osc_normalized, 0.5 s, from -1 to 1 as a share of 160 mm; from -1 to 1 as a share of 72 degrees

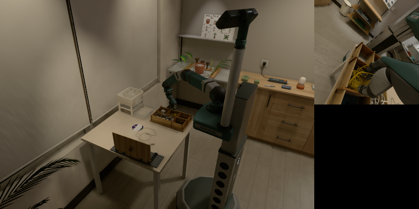R 554 -237 96, 14 8 -99, -96 25 -11, 26, tips 15 27 124, 24 68 126, 6 67 125. Base. Camera -329 1239 1151, 50 -70 -51, -82 -58 0

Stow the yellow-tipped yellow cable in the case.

[-0.047, 0.011, 0.005, 0.000, 0.000, 0.000, 0.06, 0.000, -0.063, 0.000, 0.000, 0.057, -0.003, 0.000, 0.060, 0.000, 0.000, 0.000, 0.000]
